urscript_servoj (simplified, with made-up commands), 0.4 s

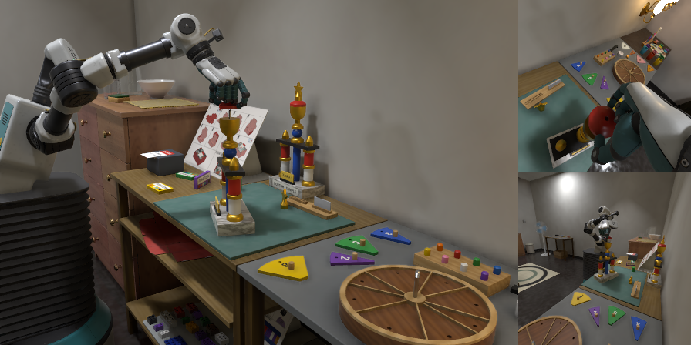R joints 31 123 72 96 -80 59, 435 -694 1051, 17 10 -98, 31 -95 -4, 32, tips 15 14 109, 16 78 109, 7 44 64, -10 41 58, -22 42 52. Torso joints 77. Base. Camera -230 -1712 1210, 58 77 -27, 80 -60 0
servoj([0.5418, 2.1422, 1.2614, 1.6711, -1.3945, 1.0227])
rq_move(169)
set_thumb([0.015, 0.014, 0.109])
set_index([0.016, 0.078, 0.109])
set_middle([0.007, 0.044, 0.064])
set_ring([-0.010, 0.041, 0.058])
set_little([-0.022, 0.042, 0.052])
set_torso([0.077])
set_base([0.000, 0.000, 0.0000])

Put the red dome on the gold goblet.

servoj([0.6255, 2.0363, 1.3572, 1.5412, -1.4356, 1.0790])
rq_move(209)
set_thumb([0.015, 0.018, 0.109])
set_index([0.016, 0.074, 0.108])
set_ring([-0.011, 0.042, 0.058])
set_little([-0.021, 0.041, 0.053])
set_base([0.000, 0.000, -0.0006])
